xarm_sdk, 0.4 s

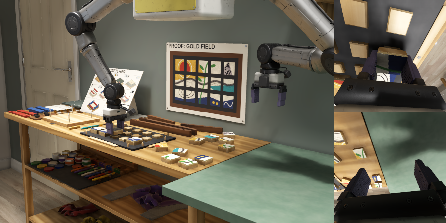R 290 -171 218, 0 0 -100, 0 -100 0, 94. L 53 434 43, 0 -1 -100, -100 1 0, 50. Base. Camera -960 -847 446, 71 68 -19, 69 -72 0
right.set_servo_cartesian([290.1, -171.3, 217.7, -179.9, 0.0, -0.1])
right.set_gripper_position(850)
left.set_servo_cartesian([52.9, 434.1, 43.0, -179.9, -0.3, -90.6])
left.set_gripper_position(448)
base.move(0.0, 0.0, 0.0)

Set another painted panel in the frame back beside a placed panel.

right.set_servo_cartesian([290.0, -171.2, 217.8, -179.9, 0.1, -0.1])
left.set_servo_cartesian([52.7, 434.1, 23.2, -179.7, -0.4, -90.6])
left.set_gripper_position(359)
base.move(0.0, 0.1, 0.0)
